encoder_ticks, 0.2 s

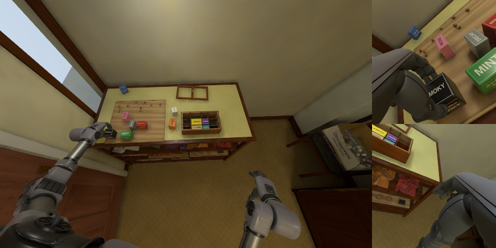R joints -18 0 137 0 -82 0, 350 -270 1103, 0 0 -100, 100 0 0, 96, tips 15 -12 123, 26 105 124, 5 106 125, -16 106 122, -40 102 103. L joints -7 49 67 53 -31 1, 383 676 957, 0 0 -100, -94 -33 0, 49, tips 15 -15 124, 23 -79 125, 5 -79 125, -12 -42 57, -28 -39 51. Torso joints 688. Base. Camera 221 22 1783, 44 16 -88, 34 -94 0
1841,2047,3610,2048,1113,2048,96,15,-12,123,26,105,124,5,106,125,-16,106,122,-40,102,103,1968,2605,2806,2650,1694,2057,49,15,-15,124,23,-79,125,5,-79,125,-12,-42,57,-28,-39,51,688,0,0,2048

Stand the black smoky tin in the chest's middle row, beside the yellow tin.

1841,2050,3610,2049,1113,2049,96,15,-12,123,26,105,124,5,106,125,-16,106,122,-40,102,103,1891,2659,2946,2564,1664,2245,34,16,-33,121,22,-69,124,5,-69,123,-12,-43,56,-27,-39,51,688,0,0,2048
